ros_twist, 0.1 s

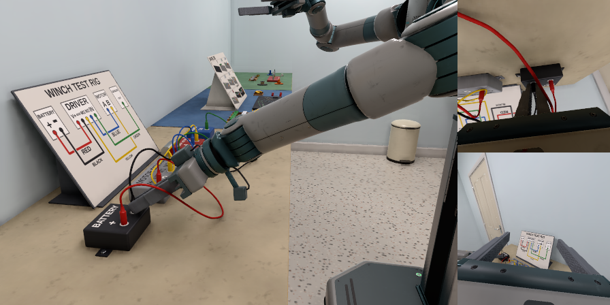R 592 -116 1266, 74 66 -7, 63 -73 -25, 128. L 721 532 859, 82 6 -56, -7 100 0, 11. Camera 409 1128 1187, 20 -93 -32, -98 -21 0

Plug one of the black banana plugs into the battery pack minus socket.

right_twist: {linear: {x: 0.000, y: 0.000, z: 0.000}, angular: {x: 0.00, y: 0.00, z: 0.00}}
right_gripper: {position: 0.128}
left_twist: {linear: {x: -0.001, y: 0.000, z: 0.000}, angular: {x: 0.00, y: 0.00, z: 0.00}}
left_gripper: {position: 0.000}
